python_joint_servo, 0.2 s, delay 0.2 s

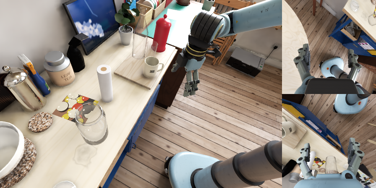R joints -7 50 134 55 -111 35, 287 -352 1056, 0 0 -100, 0 100 0, 104. L joints 5 22 106 44 -79 -4, 486 254 991, 44 -40 -80, -27 -91 31, 104. Torso joints 608. Camera 603 -40 1482, -27 -55 -79, -94 32 10
right.servo_j([-0.119, 0.879, 2.342, 0.957, -1.932, 0.611])
right.gripper.move(0.104)
left.servo_j([0.084, 0.379, 1.852, 0.767, -1.381, -0.062])
left.gripper.move(0.104)
torso.move(0.608)

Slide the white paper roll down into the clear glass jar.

right.servo_j([-0.117, 0.872, 2.342, 0.953, -1.940, 0.609])
left.servo_j([0.086, 0.378, 1.852, 0.766, -1.384, -0.062])
torso.move(0.652)
